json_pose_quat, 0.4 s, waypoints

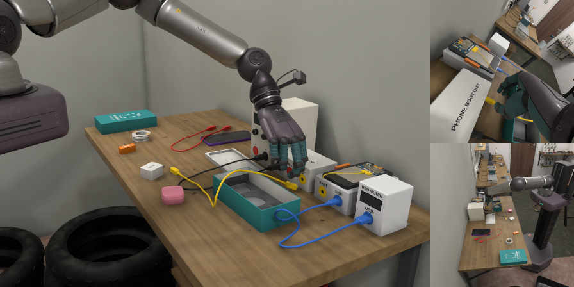R 485 -352 58, 6 -3 -100, -45 -89 0, 23, tips 15 28 124, 24 66 125, 7 66 125, -10 40 66, -22 39 59. Base. Camera -229 -730 408, 73 59 -35, 63 -78 0
{"arm": {"position": [0.485, -0.352, 0.058], "rotation": [0.009, 0.972, -0.232, 0.031], "gripper": 0.023, "thumb": [0.015, 0.028, 0.124], "index": [0.024, 0.066, 0.125], "middle": [0.007, 0.066, 0.125], "ring": [-0.010, 0.040, 0.066], "little": [-0.022, 0.039, 0.059]}, "base": [0.000, 0.000, 0.000]}

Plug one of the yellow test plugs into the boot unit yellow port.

{"arm": {"position": [0.498, -0.354, 0.019], "rotation": [-0.021, 0.961, -0.269, -0.061], "ring": [-0.010, 0.041, 0.066]}}
